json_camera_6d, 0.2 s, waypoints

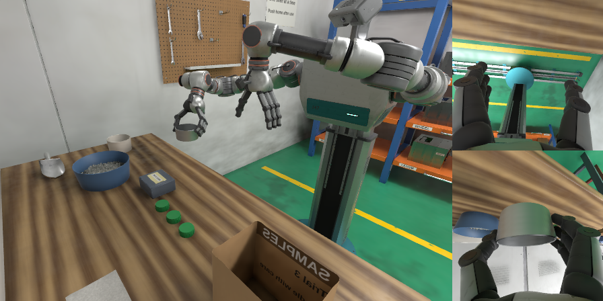R -156 -85 969, -20 95 -25, 96 13 -27, 88, tips 0 -56 145, 23 46 147, 0 50 146, -23 47 147. L 94 -106 760, -1 91 42, -68 -31 66, 126, tips 0 76 145, 23 -74 147, 0 -74 147, -23 -74 147. Base. Camera 481, 1 -91 -42
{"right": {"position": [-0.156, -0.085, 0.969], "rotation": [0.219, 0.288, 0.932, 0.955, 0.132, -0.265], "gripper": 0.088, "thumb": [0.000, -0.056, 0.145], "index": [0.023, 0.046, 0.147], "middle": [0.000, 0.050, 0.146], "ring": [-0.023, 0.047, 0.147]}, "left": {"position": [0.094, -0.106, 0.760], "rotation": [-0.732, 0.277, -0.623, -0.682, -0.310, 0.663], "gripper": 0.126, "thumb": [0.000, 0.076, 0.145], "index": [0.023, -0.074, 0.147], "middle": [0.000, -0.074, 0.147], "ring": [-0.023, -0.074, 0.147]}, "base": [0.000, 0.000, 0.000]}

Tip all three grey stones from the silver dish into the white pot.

{"right": {"position": [-0.155, -0.086, 0.968], "rotation": [0.219, 0.288, 0.932, 0.955, 0.133, -0.265], "gripper": 0.073, "thumb": [0.000, -0.042, 0.146], "index": [0.023, 0.038, 0.146], "middle": [0.000, 0.038, 0.146], "ring": [-0.023, 0.039, 0.146]}, "left": {"position": [0.095, -0.106, 0.759], "rotation": [-0.732, 0.277, -0.623, -0.682, -0.311, 0.662], "gripper": 0.126, "thumb": [0.000, 0.076, 0.145], "index": [0.023, -0.074, 0.147], "middle": [0.000, -0.074, 0.147], "ring": [-0.023, -0.074, 0.147]}, "base": [-0.002, -0.062, 0.001]}
